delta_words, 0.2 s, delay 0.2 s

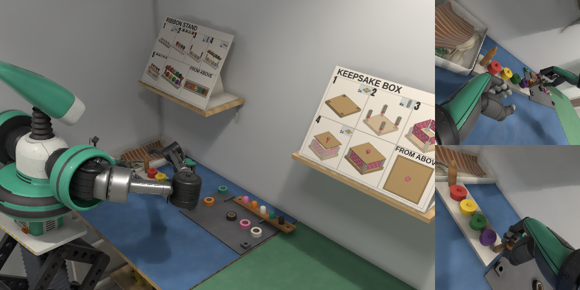R -135 1058 1670, 1 100 0, 38 -1 92, 10, tips 14 32 123, 23 53 124, 3 61 125, -10 43 56, -22 41 51. L -364 1075 1731, 71 24 -66, -61 -26 -75, 22, tips 15 -28 124, 21 -66 126, 4 -66 125, -13 -66 122, -27 -68 109. Base. Camera 1165, 0 47 88, 100 -1 0

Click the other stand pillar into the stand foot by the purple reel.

R left 2 down 4 away 1 close 10t501530487i498488494m502480489r500500500l500500500 L right 0 open 1i500500499m500499500l500500500 B500500500
